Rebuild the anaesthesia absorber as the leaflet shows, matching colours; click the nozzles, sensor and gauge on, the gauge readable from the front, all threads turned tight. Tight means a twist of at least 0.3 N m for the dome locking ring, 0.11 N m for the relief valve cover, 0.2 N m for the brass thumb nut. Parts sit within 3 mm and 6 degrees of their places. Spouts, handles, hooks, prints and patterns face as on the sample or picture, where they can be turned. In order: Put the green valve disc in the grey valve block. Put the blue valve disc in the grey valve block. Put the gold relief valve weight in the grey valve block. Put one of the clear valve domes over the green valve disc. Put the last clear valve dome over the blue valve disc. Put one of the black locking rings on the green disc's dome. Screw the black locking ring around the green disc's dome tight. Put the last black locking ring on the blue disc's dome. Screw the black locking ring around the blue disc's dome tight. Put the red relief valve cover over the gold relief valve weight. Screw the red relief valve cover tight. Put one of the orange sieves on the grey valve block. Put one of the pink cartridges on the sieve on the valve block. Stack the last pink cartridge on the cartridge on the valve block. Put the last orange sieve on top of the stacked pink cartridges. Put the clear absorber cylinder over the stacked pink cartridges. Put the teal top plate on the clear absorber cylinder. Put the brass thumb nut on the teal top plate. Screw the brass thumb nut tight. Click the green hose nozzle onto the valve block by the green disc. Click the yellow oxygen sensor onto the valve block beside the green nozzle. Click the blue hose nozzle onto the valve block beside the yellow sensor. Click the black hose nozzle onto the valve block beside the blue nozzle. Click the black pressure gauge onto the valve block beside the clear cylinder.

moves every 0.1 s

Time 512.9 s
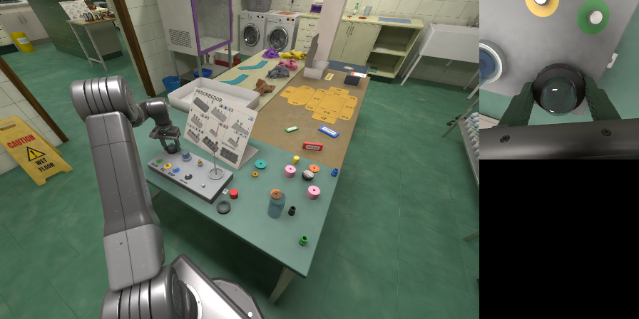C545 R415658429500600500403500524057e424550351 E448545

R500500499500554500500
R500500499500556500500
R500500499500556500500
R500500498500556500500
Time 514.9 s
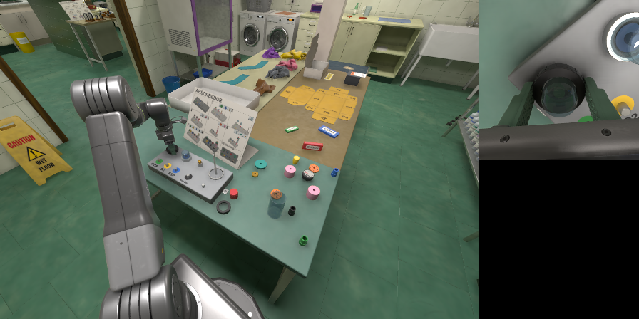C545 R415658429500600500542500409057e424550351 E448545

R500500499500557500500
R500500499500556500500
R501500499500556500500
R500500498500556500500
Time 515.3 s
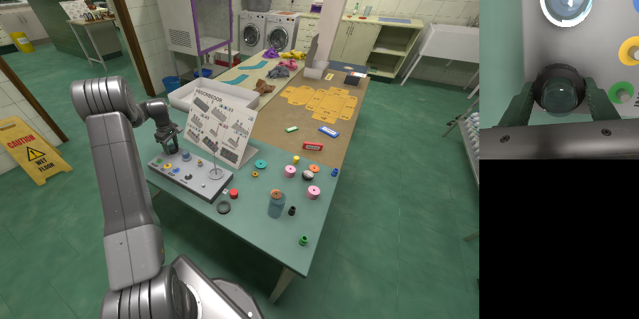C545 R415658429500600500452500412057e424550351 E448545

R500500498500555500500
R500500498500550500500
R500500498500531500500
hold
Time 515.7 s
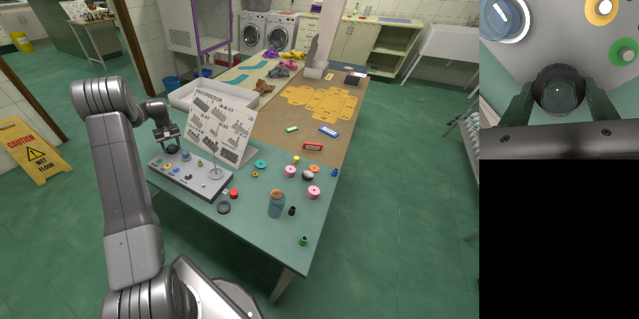C545 R415658429500600500413500452057e424550351 E448545

R500500499500502500500
hold
hold
R500500498500499500510
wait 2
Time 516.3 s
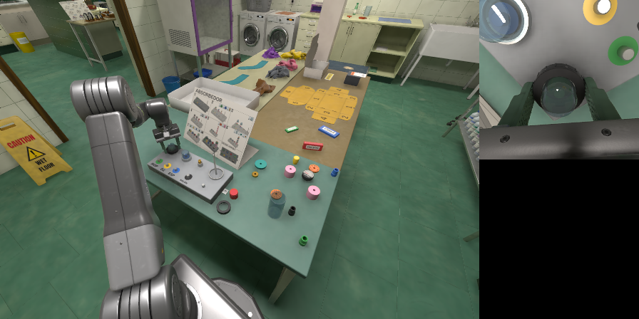C545 R415658429500600500412500453057e424550351 E448545

hold
hold
R501499499500500500500
R501499499500496500500
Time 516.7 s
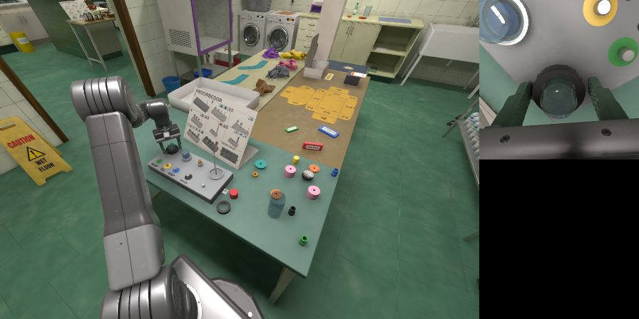C545 R415659429500600500412500453067e424551351 E448545

R500498499500477500500
R500497499500456500500
R500497499500446500500
R500498499500444500500
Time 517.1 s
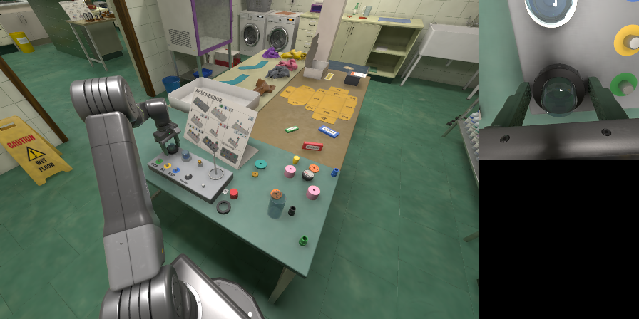C545 R415658429500600500457500410067e424550351 E448545

R500499499500444500500
R500499499500444500500
R500499499500444500500
R500499499500444500500
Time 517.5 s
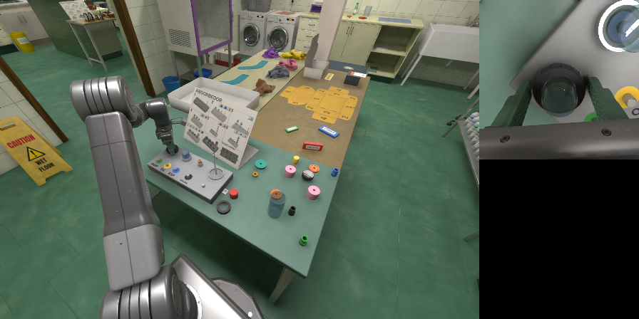C545 R415658429501600500538500407067e424550350 E448545

R500499499500444500500
R501499498500444500500
R501499498500444500500
R500499499500444500500
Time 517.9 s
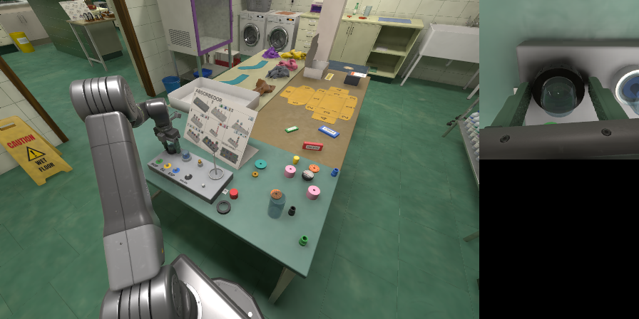C545 R415658429500600500594500465067e424550350 E448545

R500499499500444500500
R500499499500444500500
R500499499500444500500
R500499499500443500500
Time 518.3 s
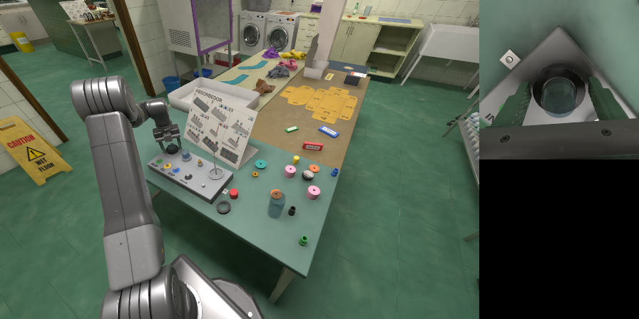C545 R415658429500600500589500546067e424550350 E448545

R500499498500443500500
R500499498500444500500
R500499499500444500500
R500499499500448500460
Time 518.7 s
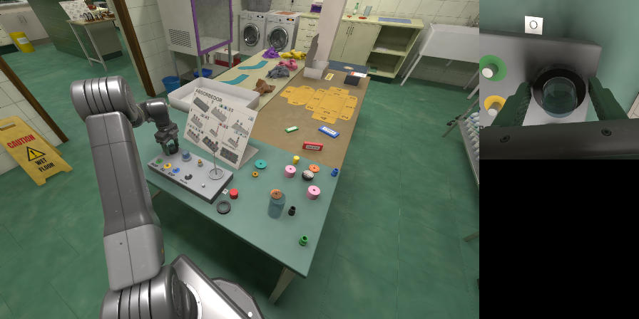C545 R415658429500600500526500596067e424550351 E448545

R501499499500467500460
R501499499500488500460
R500499499501498500460
R500499499501503500490
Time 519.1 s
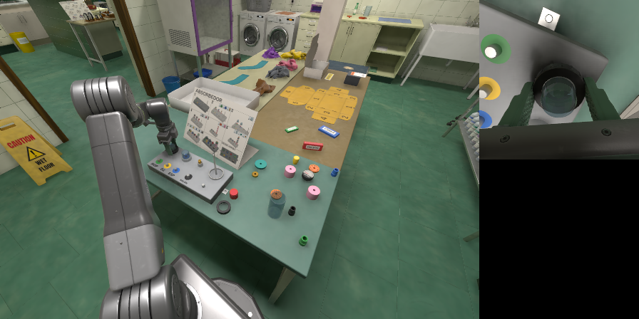C545 R415658429500600500507500600056e424550351 E448545

R500499499500516500490
R500499499500532500490
R500499499501545500500
R500499499500553500500
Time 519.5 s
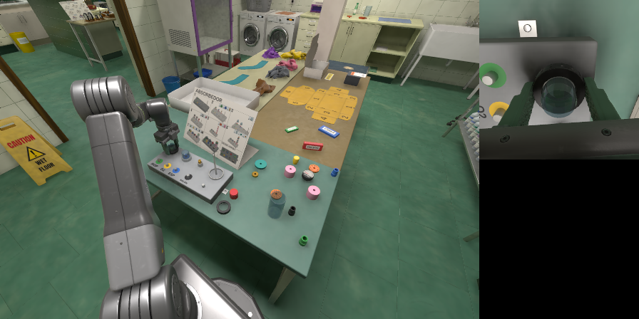C545 R415658429500600500555500583056e424550351 E448545

R500499499500556500500
R500499499500556500500
R500499499500556500500
R500499499500556500500
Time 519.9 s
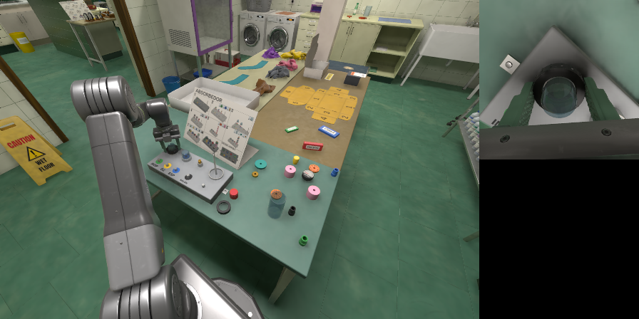C545 R415658429500600500597500526056e424550351 E448545

R500499499500556500500
R500499499500556499500
R500499499500557500500
R501499499500557500500
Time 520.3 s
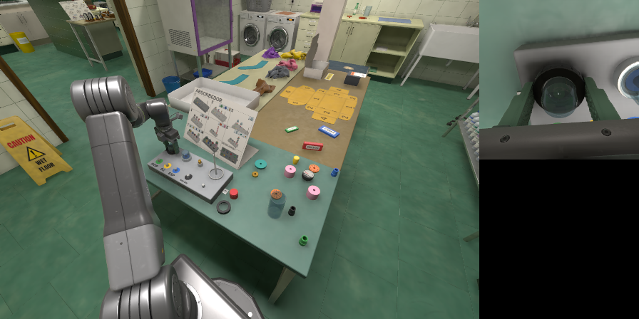C545 R415658429500600500578500437056e424550351 E448545

R501499499500556499500
R501499499500556500500
R500499499500556500500
R500499498500556500500
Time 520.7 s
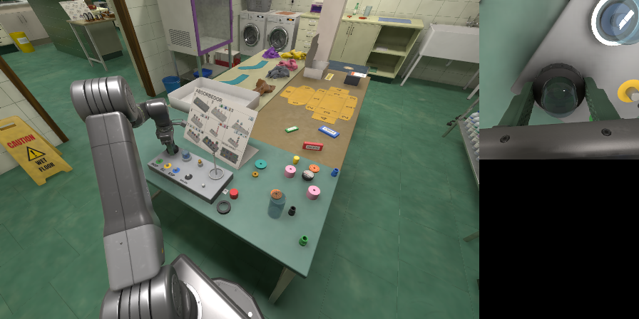C545 R415658429500600500507500400056e424550351 E448545

R500499498500557500500
R501499498500556500500
R501499498500549500500
R501499498499540500500
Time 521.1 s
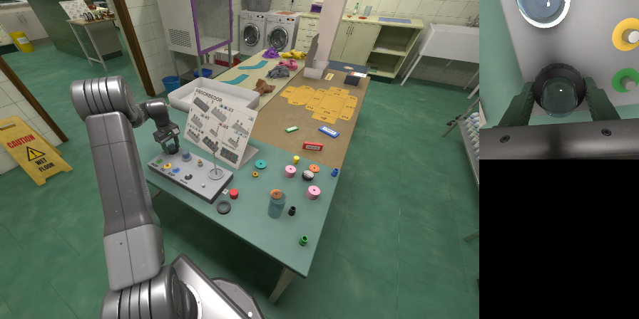C545 R415659429500600500436500423056e424550350 E448545

R501499498500524500500
R501499498500509500500
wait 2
R500499498500499500511
hold
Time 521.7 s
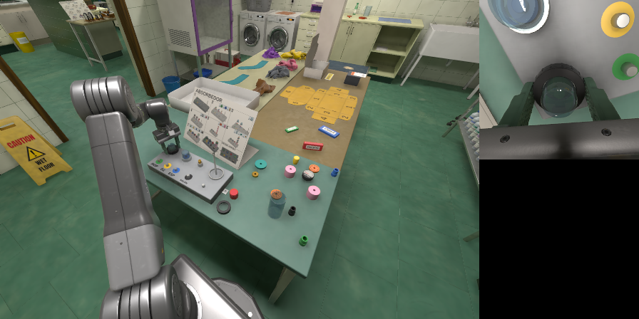C545 R415659429500600500426500433056e424550350 E448545

hold
hold
hold
R500499499500500500500
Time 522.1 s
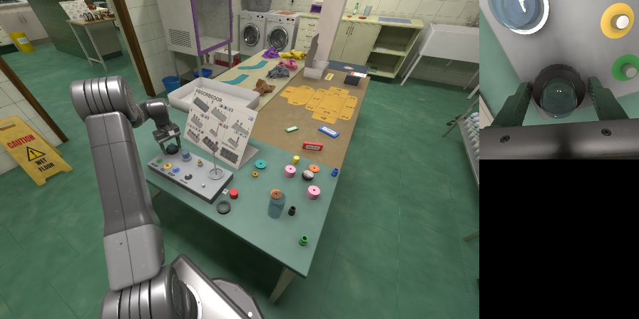C545 R415659429500600500426500433067e424550351 E448545

R500499499500496500500
R501499499500477500500
R501499499500456500500
R500499499500446500500
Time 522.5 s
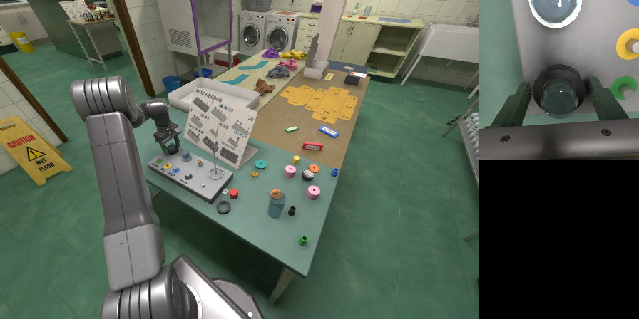C545 R415659429500600500461500408067e424551351 E448545

R500499499500444500500
R500498499500444500500
R500498499500444500500
R500499499500444500500
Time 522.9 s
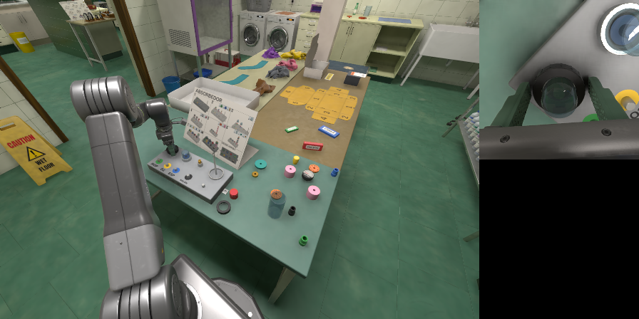C545 R415658429500600500541500409067e424550351 E448545

R500499499500444500500
R500499498500444500500
R500499498500444500500
R500499499500444500500
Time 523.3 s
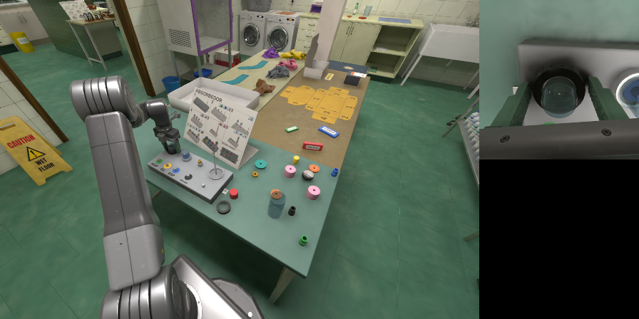C545 R415659429500600500595500469067e424550350 E448545

R500499499500444500500
R501499499500444500500
R501499499500444500500
R500499499500444500500
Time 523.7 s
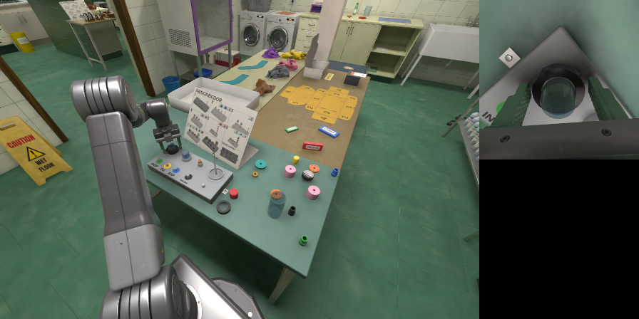C545 R415659429500600500587500549067e424550351 E448545

R500499498500444500500
R500499498500443500500
R500499499500443500500
R500499499500444500500
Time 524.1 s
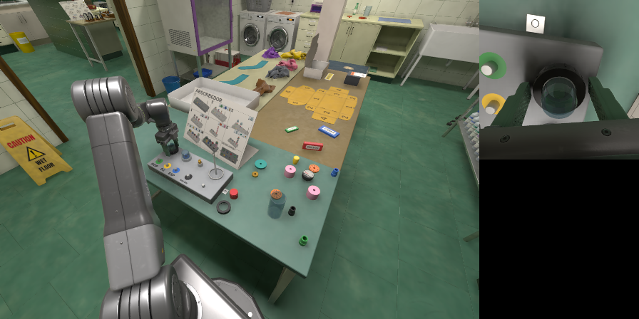C545 R415659429500600500522500598067e424551351 E448545

R500499499501448500460
R500498499501467500460
R500498499500488500460
hold
